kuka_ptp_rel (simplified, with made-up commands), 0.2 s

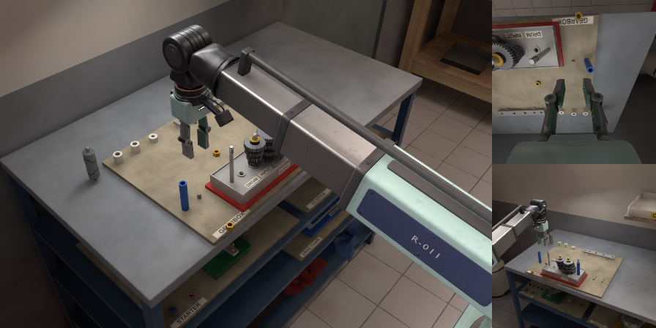R joints -2 102 121 121 0 -101 1, 738 26 177, 0 0 -100, -2 100 0, 32. Torso joints 614. Base. Camera 125 540 826, 50 -56 -66, -73 -68 1

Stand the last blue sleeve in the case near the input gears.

PTP_REL {A1 -1.45, A2 -2.31, A3 -0.5, A4 -0.4, A5 0.00, A6 2.31, A7 1.45}
